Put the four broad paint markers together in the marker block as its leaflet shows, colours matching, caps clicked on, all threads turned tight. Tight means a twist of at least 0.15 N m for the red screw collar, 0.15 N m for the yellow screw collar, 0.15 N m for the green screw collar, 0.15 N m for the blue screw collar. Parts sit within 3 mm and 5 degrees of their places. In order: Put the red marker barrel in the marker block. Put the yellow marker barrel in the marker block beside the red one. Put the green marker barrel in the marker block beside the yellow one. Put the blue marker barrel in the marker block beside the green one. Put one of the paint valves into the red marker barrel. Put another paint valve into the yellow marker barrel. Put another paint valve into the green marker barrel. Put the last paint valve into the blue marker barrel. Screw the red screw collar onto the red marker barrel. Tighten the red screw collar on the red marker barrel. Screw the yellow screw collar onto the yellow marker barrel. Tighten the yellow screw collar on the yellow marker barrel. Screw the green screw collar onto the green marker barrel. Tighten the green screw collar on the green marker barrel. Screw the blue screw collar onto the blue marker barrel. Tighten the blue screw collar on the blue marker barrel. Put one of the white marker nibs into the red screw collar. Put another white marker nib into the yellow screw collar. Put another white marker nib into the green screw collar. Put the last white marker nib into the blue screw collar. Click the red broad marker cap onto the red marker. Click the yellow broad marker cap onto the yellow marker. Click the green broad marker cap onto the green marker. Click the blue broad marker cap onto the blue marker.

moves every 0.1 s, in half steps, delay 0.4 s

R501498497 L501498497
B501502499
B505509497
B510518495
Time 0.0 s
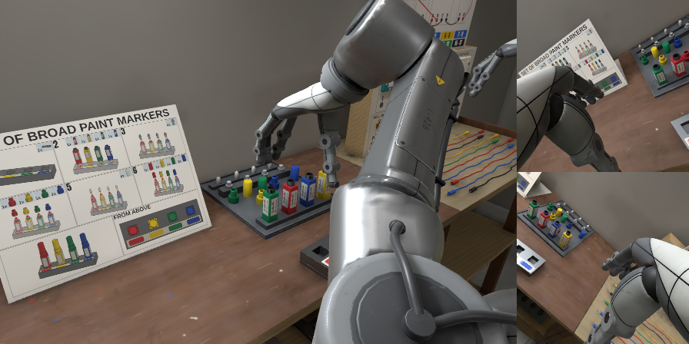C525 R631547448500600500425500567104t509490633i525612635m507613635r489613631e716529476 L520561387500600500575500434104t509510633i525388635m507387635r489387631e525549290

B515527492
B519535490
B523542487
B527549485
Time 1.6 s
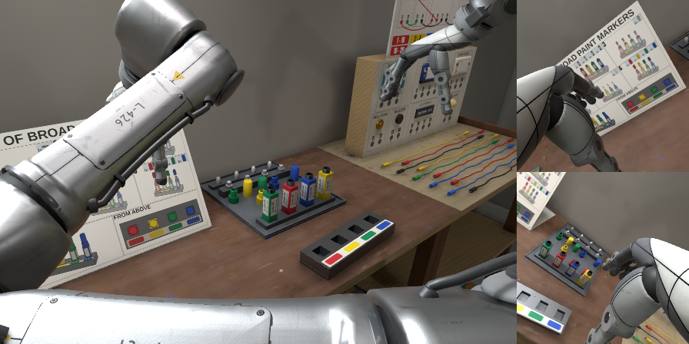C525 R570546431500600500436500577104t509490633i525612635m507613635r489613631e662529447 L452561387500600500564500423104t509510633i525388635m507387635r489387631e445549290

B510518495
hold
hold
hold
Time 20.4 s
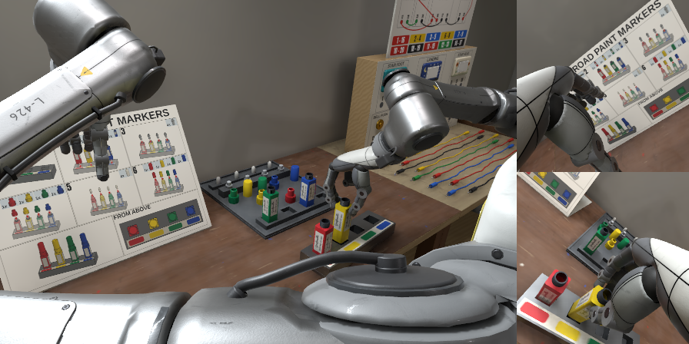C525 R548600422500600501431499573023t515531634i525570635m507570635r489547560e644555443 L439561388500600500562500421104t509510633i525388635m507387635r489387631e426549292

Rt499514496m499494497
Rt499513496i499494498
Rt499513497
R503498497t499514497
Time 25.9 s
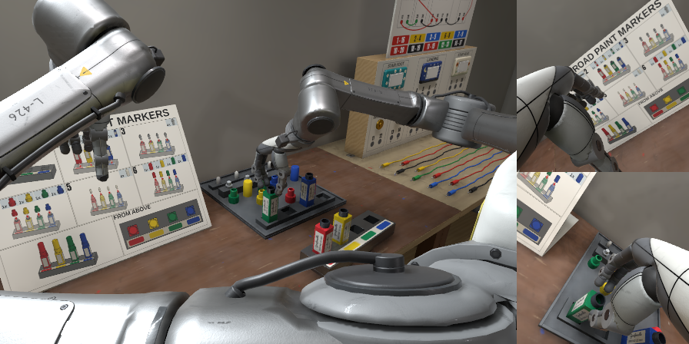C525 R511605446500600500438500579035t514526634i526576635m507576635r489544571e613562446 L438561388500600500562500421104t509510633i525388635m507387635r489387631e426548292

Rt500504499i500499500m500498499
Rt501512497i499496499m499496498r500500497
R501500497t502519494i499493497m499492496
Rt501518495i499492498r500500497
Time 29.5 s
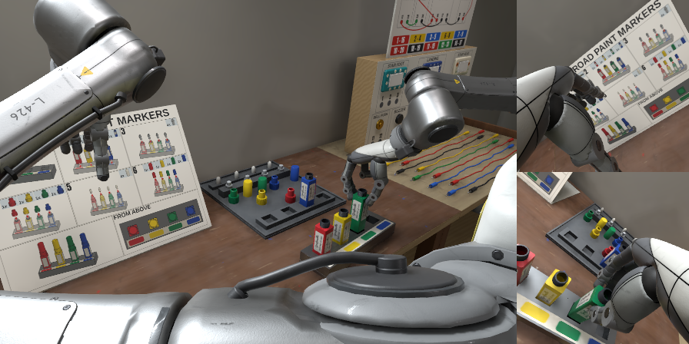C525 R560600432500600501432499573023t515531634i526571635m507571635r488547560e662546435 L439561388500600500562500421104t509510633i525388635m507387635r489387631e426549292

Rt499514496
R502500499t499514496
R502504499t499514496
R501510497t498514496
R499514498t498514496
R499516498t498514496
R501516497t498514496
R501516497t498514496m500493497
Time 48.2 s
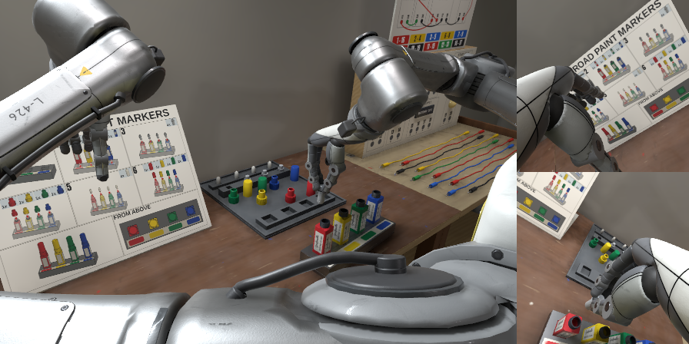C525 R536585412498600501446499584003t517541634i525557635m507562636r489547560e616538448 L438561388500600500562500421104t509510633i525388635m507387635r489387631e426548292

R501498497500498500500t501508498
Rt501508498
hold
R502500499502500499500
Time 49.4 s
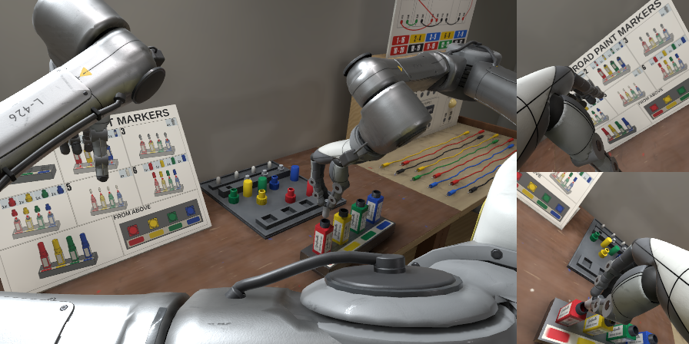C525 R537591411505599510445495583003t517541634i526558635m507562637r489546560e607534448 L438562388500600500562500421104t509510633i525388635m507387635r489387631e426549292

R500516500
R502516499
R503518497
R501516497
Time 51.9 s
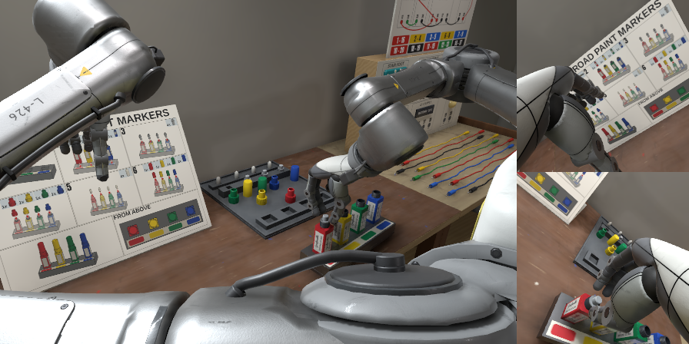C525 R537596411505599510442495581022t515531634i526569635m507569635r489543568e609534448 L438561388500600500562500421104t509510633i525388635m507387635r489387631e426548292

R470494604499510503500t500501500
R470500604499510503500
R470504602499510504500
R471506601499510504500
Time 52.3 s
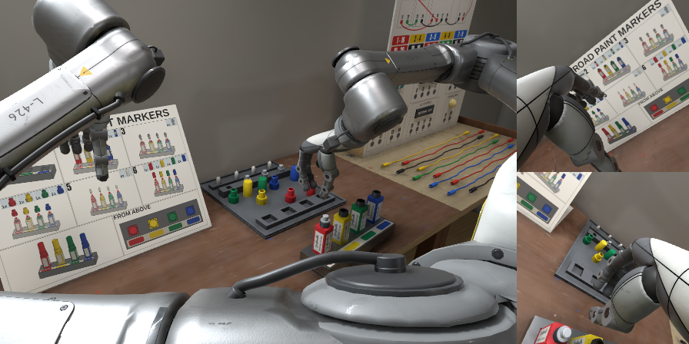C525 R531590431505600506448497585025t515530634i526571636m507571636r489543571e617530448 L438561388500600500562500421104t509510633i525388635m507387635r489387631e426548292

R471508601499510504500
R470512602499512504500
R469514600499512504500
R471516600499510503500
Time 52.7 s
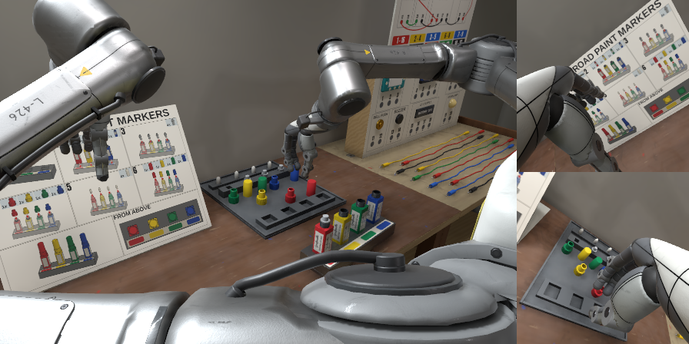C525 R525591450504600504453498588024t515531634i526571636m507571636r489543571e619532448 L438561388500600500562500421104t509510633i525388635m507387635r489387631e426548292

R471520600499510503500
R471524600499510504500
R471528595501510504500
R472532591501510504500
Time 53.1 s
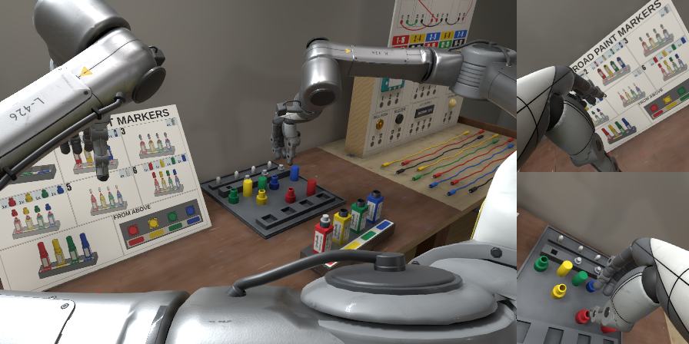C525 R517594473503600501461500592024t515531634i526571636m507571636r489543571e615535448 L438561388500600500562500421104t509510633i525388635m507387635r489387631e426548292

R476536577501510504500
R483538560501508504500
R489538533
R495534512503502501500
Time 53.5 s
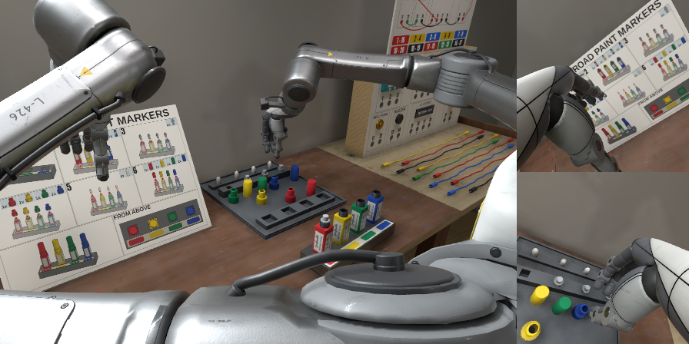C525 R511600493501600499468501595024t515531634i526571636m507571636r489543571e606540448 L438561388500600500562500421104t509510633i525388635m507387635r489387631e426548292

R500522500
hold
hold
hold
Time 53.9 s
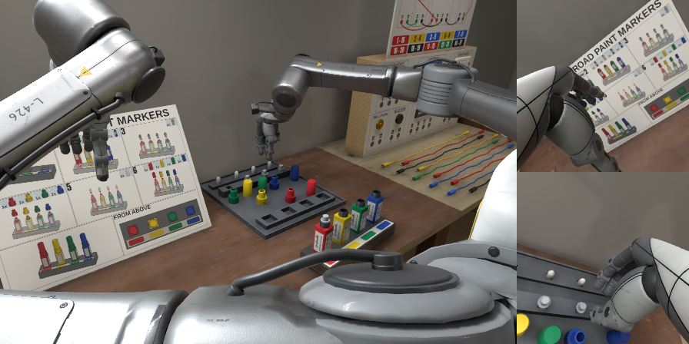C525 R509607500500600499471501596024t515531634i526571636m507571636r489543571e600545447 L438561388500600500562500421104t509510633i525388635m507387635r489387631e426548292

hold
hold
R499496498
R499496496
hold
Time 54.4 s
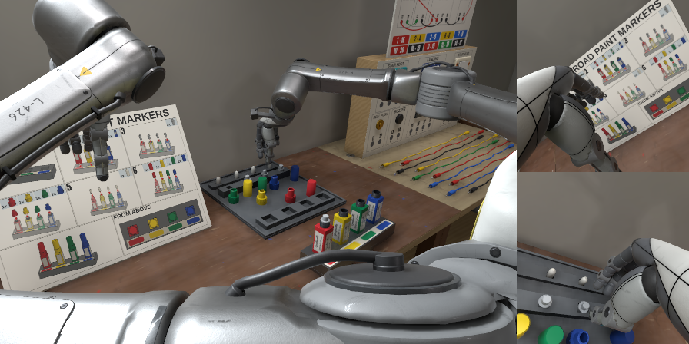C525 R509608500500600500471500596024t515531634i526571636m507571636r489543571e600545447 L438561388500600500562500421104t509510633i525388635m507387635r489387631e426548292

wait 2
R501514497i500498500m500499500
R501530497501500502500t500505499i500496499m500497499r500501499
R501540497t500501500i500497500m500498500r500501500
R499538498t500502500i500498500m500499500
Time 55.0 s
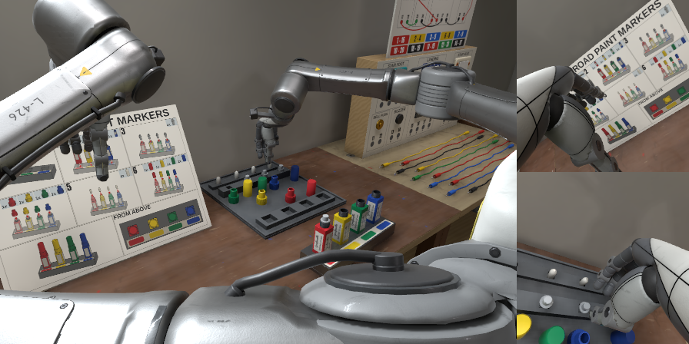C525 R509608499500600500471500596024t515531634i526571636m507571636r489543571e599545447 L438561388500600500562500421104t509510633i525388635m507387635r489387631e426548292

R501530497t500504499i500497499m500498499r500500499
R502518499t500501500i500497500m500497500r500500501
R502508499t501503500i500495500m500495500
Rt500502501
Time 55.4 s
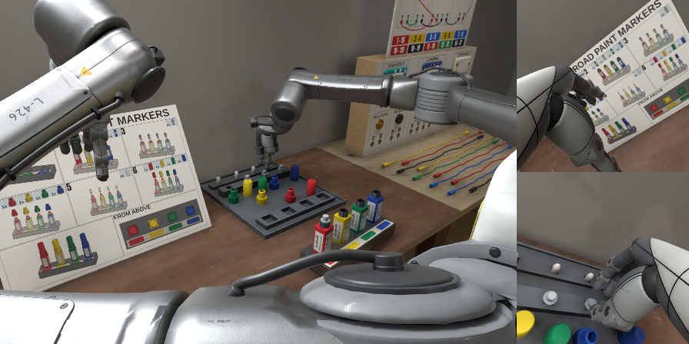C525 R508616499500600500471500596019t516533634i526568636m507569635r489544571e599549447 L438561388500600500562500421104t509510633i525388635m507387635r489387631e426548292

R503500497i500495500m500495500
Rt501503500i500495500m500495500
Rt501505500i500495500m500495500
Rt500503500i500494500m499500500
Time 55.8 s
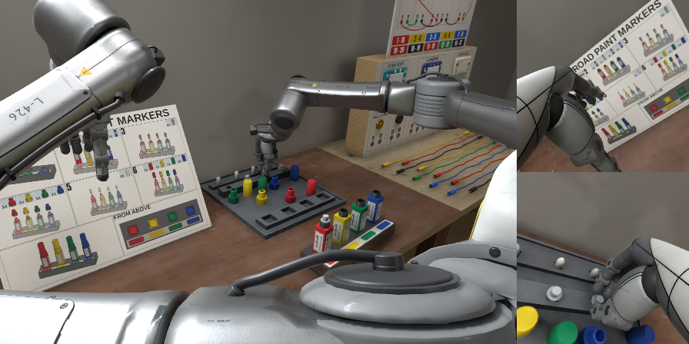C525 R508618499499600500471500596011t516536634i526563636m507564635r489544572e598551447 L438561388500600500562500421104t509510633i525388635m507387635r489387631e426548292

Rt500504499i499498499m499498499r500500499
Rt501508497i499497498m499496498r500500497
Rt501508497
Rt501508498i499496499m500494498r500500497
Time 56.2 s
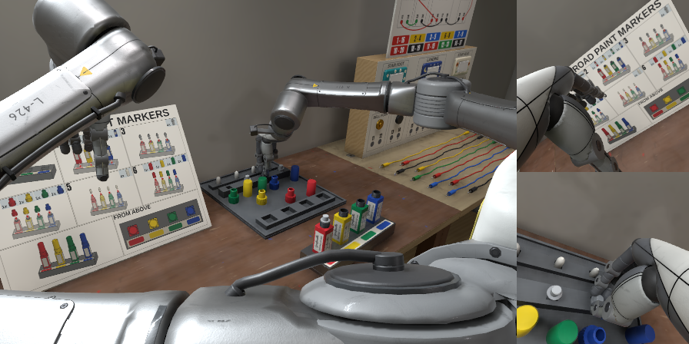C525 R508618499499600500471500596006t516538635i526559636m507562636r489544572e599551447 L438561388500600500562500421104t509510633i525388635m507387635r489387631e426548292

R501488497t501507498r500500497
R501468497t501507498i499495499r500500497
R505444490r500500497
R514428472500496500500
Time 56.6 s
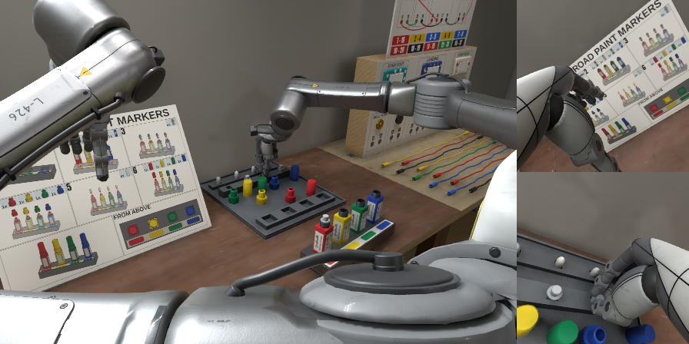C525 R508618499499600500471500596004t517540634i526558636m506562636r489544568e599551447 L438561388500600500562500421104t509510633i525388635m507387635r489387631e426548292

R526426450500494500500t501508498i499496498r500501497
R537434432500492500500t501509497r500501497
R543444417499490498500t501510497i499495498m500494497
R545454412497490499500t501511497m500493497r500501498e555480501
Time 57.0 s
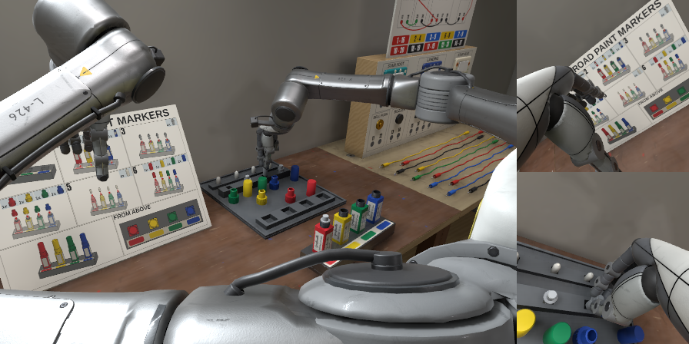C525 R510607496499600500469499595003t517540634i526557636m506561636r489544565e602545448 L438561388500600500562500421104t509510633i525388635m507387635r489387631e426548292

R547460410497490499500t501511497r500501498
R548466407497490499500t501511497i498495498
R547468405497490499500t501510496r500501499
R547470403497492499500t501510496
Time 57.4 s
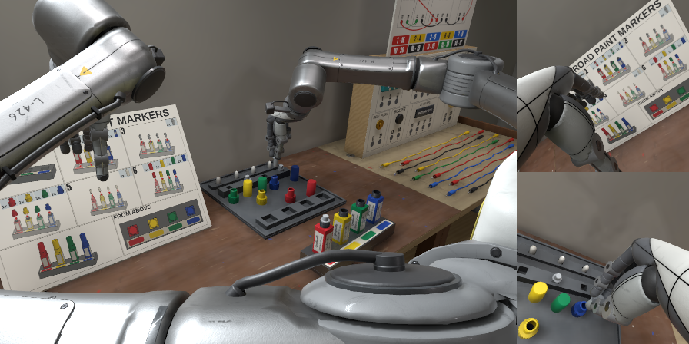C525 R519596480499600501463498593003t517540634i526557635m507561636r489545562e615538448 L438561388500600500562500421104t509510633i525388635m507387635r489387631e426548292

R547472403497492499500
R549474403497490499500
R549478403497490499500
R549480403497490499500
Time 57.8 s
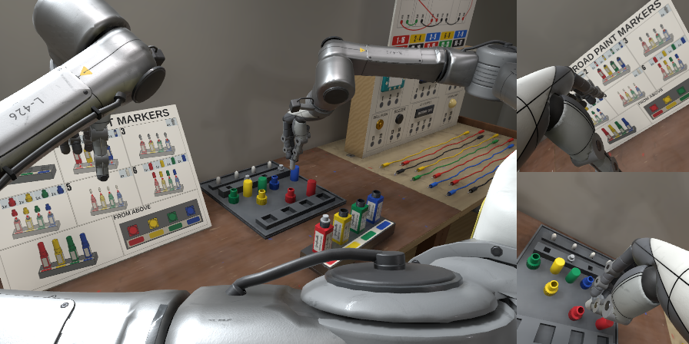C525 R527590463499600501458498591003t517541634i526558635m507561637r489546560e626533447 L439561388500600500562500421104t509510633i525388635m507387635r489387631e426548292

R549484403497490499500
R547488405497490499500
R545494412497492499500
R538502423497492497500
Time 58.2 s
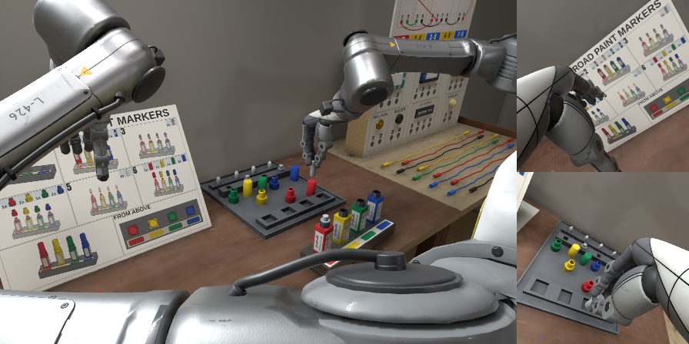C525 R537586443498600501452498588003t517541634i526557635m507561637r489547560e635529445 L439561388500600500562500421104t509510633i525388635m507387635r489387631e426548292

R528512443
R514522466
R506522486498498501500t501509498m500494497
Rt500507498i499496499m500495497
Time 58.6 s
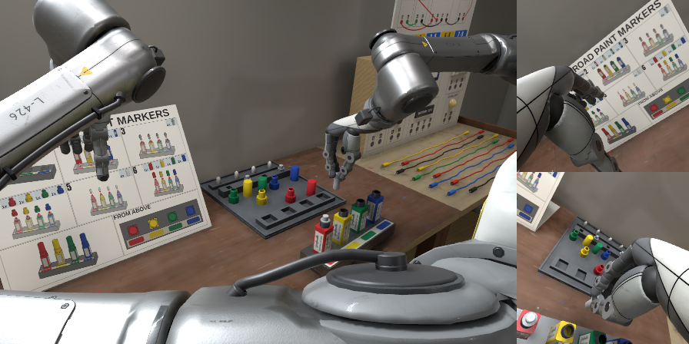C525 R547585426499600501447499585003t517541634i526557635m507561637r489547560e638526444 L439561388500600500562500421104t509510633i525388635m507387635r489387631e426548292

Rt500507498
R501498497t500507498
Rt500507498
R501502496503500497500
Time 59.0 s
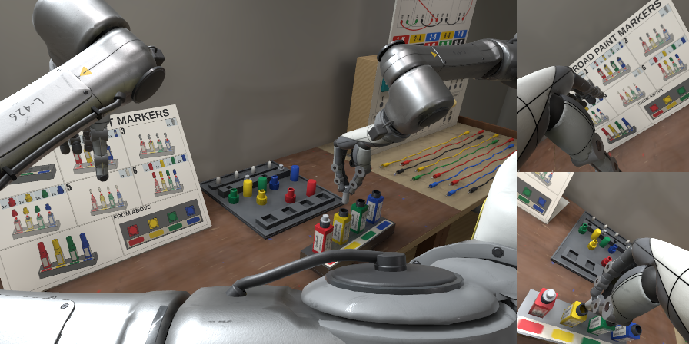C525 R548588421499600500445499584003t517540634i526557635m507562637r489547560e638528444 L438561388500600500562500421104t509510633i525388635m507387635r489387631e426548292

R501506496508500498500
R499510496508500498500
R499514496
R501512497502500499500
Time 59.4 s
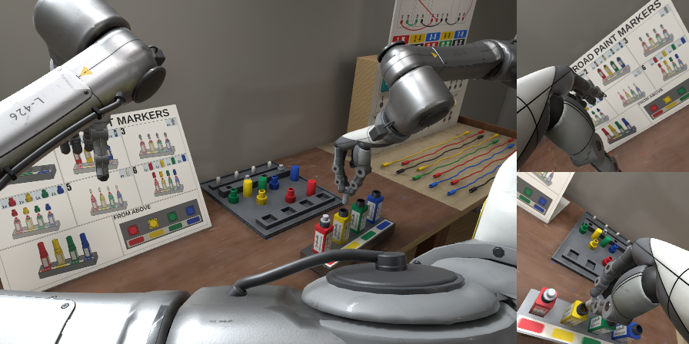C525 R549589421499600500445499584003t517540634i526557636m507562636r489547560e637528444 L439561388500600500562500421104t509510633i525388635m507387635r489387631e426548292

hold
R502506499
R501512497
R501516497
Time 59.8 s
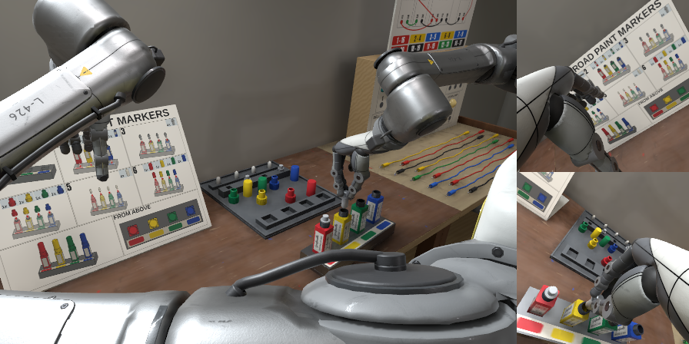C525 R548591421501600504445497584003t517540634i526557636m507562636r489547560e634530445 L438561388500600500562500421104t509510633i525388635m507387635r489387631e426548292

R501516497
R502516499
R502516499
R501516497
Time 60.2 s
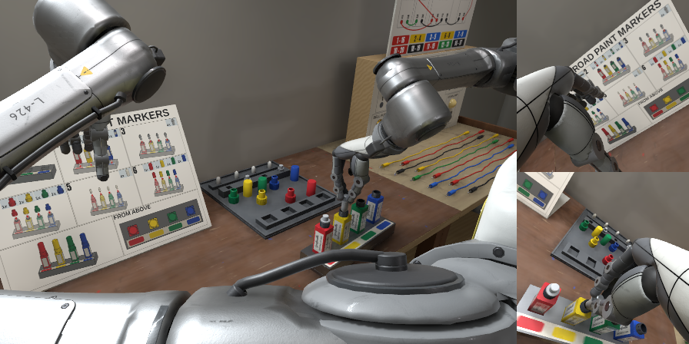C525 R548594421501600504445497584003t517540634i526557636m507562636r489547560e634532446 L438561388500600500562500421104t509510633i525388635m507387635r489387631e426548292

R501516497e496506501
R499514498
hold
Rt501508498
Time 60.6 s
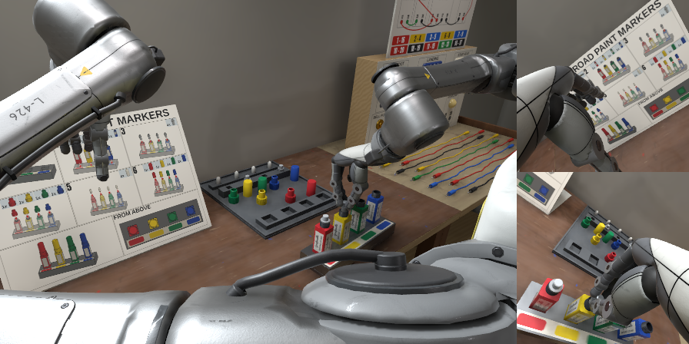C525 R548598421501600504445497584003t517540634i526557636m507562636r489547560e634534446 L439561388500600500562500421104t509510633i525388635m507387635r489387631e426548292

Rt501510497i499496498m500494497
Rt501511496m500493497
Rt500505498i499498499m500497499
R501500497t500499500i500500501m500500501
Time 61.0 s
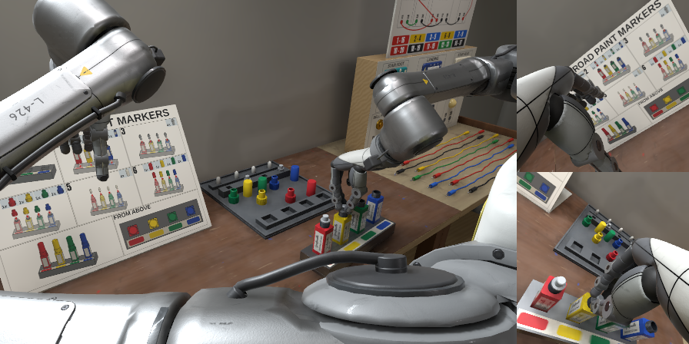C525 R548599421500600504445497584003t517539634i526557636m507561636r489547560e633534446 L439561388500600500562500421104t509510633i525388635m507387635r489387631e426548292

Ri500501500m500501500
R501500497500498500500t500499500i500501500
R501502497500496500500i500502500m500502500
R502500499500496500500t500499500i500502500m500502500
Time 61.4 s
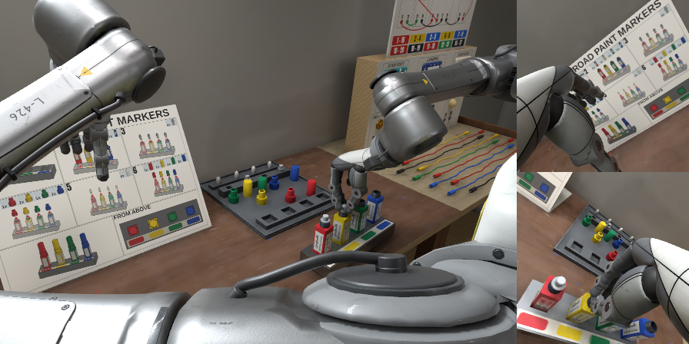C525 R548599421500600504445497584005t517538634i526557636m507561636r489547560e633534446 L438561388500600500562500421104t509510633i525388635m507387635r489387631e426549292

R502500499500496500500t499495500i500507500m500506500
R502500499500496500500t499492500i500513500m500509500r500498505
R502488499t499495500i500513500m500509500r500497507
R500468500t500499500i500507500m500503500r500498508
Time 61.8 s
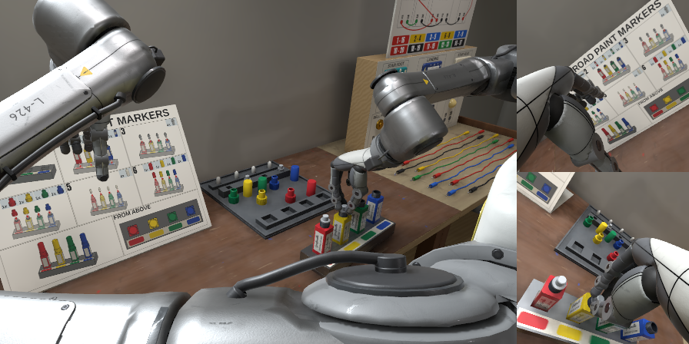C525 R548599421500600504444497583006t516538634i526558635m507562635r489547560e634534446 L439561388500600500562500421104t509510633i525388635m507387635r489387631e426549292

R493456519t500499500r500499506
R484458549498504501500m500499500
R477466579498508501500r500500502
R471476595498510501500r500500501
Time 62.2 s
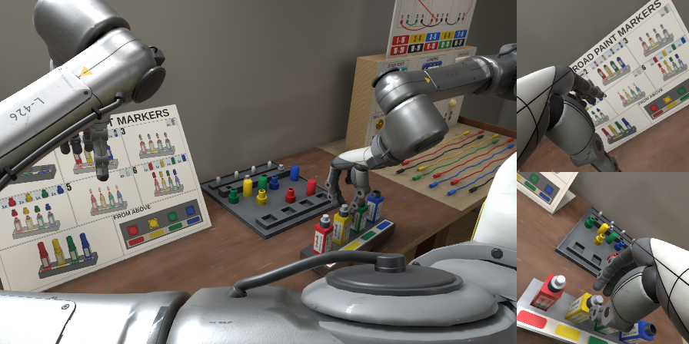C525 R548596422500600504442497582023t515532634i525571635m507571635r489544567e635532445 L438561388500600500562500421104t509510633i525388635m507387635r489387631e426549292

R471488600500510500500r500500501
R471494601501512502500
R471498601501512502500
R469502600501510502500
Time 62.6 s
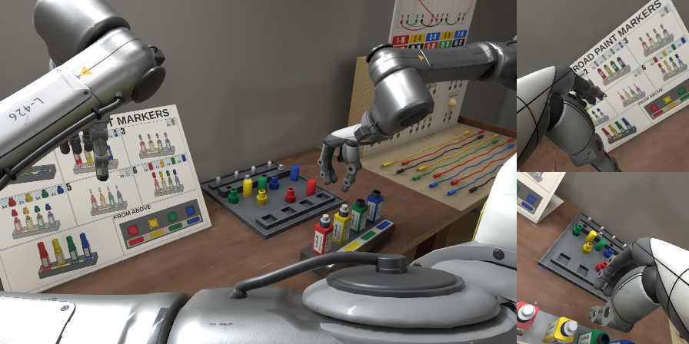C525 R544589436501600503446498584024t515531634i525571635m507570635r489544571e638529444 L439561388500600500562500421104t509510633i525388635m507387635r489387631e426548292

R469506600501510502500
R470508602501510502500
R470510602501510502500
R471514600503512501500
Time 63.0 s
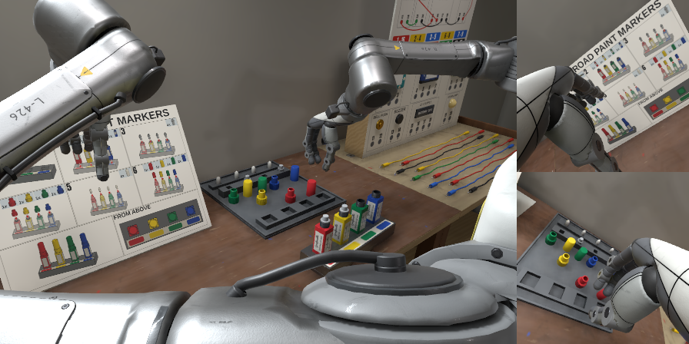C525 R537589457501600502453499588024t515531634i525571635m507570635r489544571e636531445 L439561388500600500562500421104t509510633i525388635m507387635r489387631e426548292

R471518600503512501500
R470522598503510501500
R470526596501510502500
R470532591501510502500
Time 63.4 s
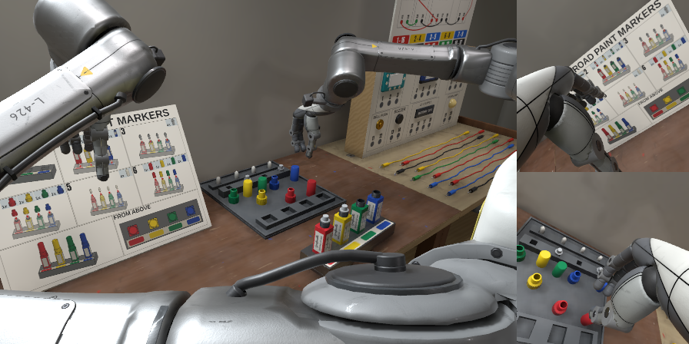C525 R530592481501600501461500592024t515531634i525571635m507570635r489544571e628534447 L439561388500600500562500421104t509510633i525388635m507387635r489387631e426548292

R475538581503510501500
R483544564503508501500
R488544542503506501500
R493540519
